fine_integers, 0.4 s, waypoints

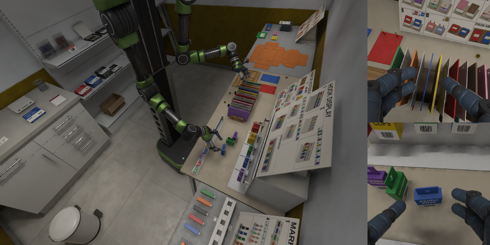R 546 -119 91, 65 27 -71, 38 -93 0, 63, tips 0 -41 145, 12 40 147, -12 39 147. L 430 399 215, 60 22 -77, 34 -94 0, 36, tips 0 27 145, 12 -26 147, -12 -26 147. Base. Camera 825 -608 996, -49 41 -77, 74 66 -12
54619,-11886,9114,-27249,-5337,-11236,6338,0,-4085,14504,1151,3988,14665,-1151,3938,14662,42955,39887,21524,-28032,-4862,-10206,3567,0,2706,14533,1152,-2573,14661,-1151,-2569,14691,0,0,0

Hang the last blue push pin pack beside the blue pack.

56956,-10805,5260,-27262,-5352,-11216,6389,0,-4110,14505,1151,4063,14665,-1152,3974,14665,43045,39981,21478,-28037,-4861,-10200,3610,0,2740,14527,1151,-2582,14655,-1151,-2560,14697,-2,20,3
